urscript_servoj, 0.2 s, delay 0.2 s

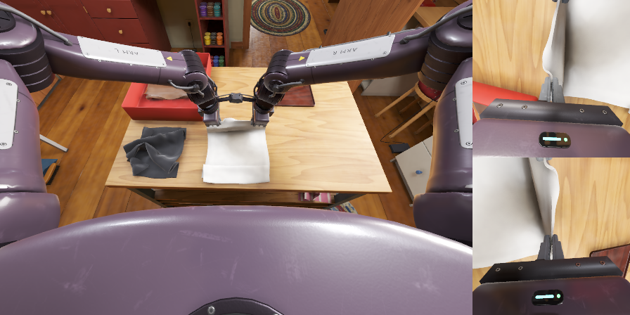R joints 104 22 -126 91 -46 2 69, 547 -71 63, 25 14 -96, 97 0 25, 4. L joints 103 22 -125 91 -47 2 69, 548 72 62, 25 -14 -96, -97 -1 -25, 3. Torso joints 709. Base. Head 0 63. Camera 99 0 603, 46 0 -89, 0 -100 0
servoj([1.8116, 0.3760, -2.1979, 1.5909, -0.8086, 0.0323, 1.2126]) # right
rq_move(245) # right
servoj([1.8004, 0.3834, -2.1864, 1.5848, -0.8137, 0.0274, 1.2046]) # left
rq_move(248) # left
set_torso([0.709])
set_base([0.000, 0.000, 0.0000])
set_head([-0.0006, 1.0995])

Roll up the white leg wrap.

servoj([1.7175, 0.2933, -2.2091, 1.3596, -0.7817, 0.1242, 1.1218]) # right
rq_move(246) # right
servoj([1.7096, 0.2897, -2.2015, 1.3477, -0.7902, 0.1228, 1.1192]) # left
rq_move(247) # left
set_base([0.000, 0.000, -0.0002])
set_head([0.0004, 1.0993])
